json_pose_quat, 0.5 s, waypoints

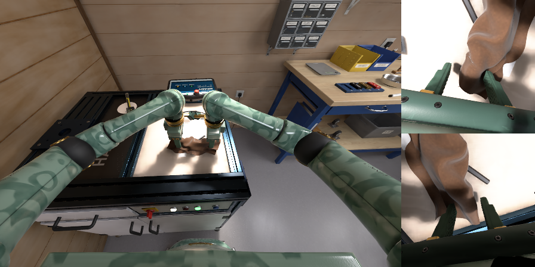R 503 -46 929, 10 0 -99, 99 -3 10, 44. L 513 94 927, 10 0 -99, -99 3 -10, 60. Base. Head 0 49. Camera 139 0 1388, 66 0 -75, 0 -100 0
{"right": {"position": [0.503, -0.046, 0.929], "rotation": [0.035, 0.716, 0.696, 0.039], "gripper": 0.044}, "left": {"position": [0.513, 0.094, 0.927], "rotation": [0.037, -0.696, 0.717, -0.034], "gripper": 0.060}, "base": [0.000, 0.000, 0.000], "head": [0.000, 0.850]}

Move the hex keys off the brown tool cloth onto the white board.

{"right": {"position": [0.500, -0.048, 0.964], "rotation": [0.036, 0.716, 0.696, 0.041], "gripper": 0.048}, "left": {"position": [0.512, 0.097, 0.962], "rotation": [0.039, -0.696, 0.716, -0.037], "gripper": 0.063}, "head": [0.002, 0.851]}
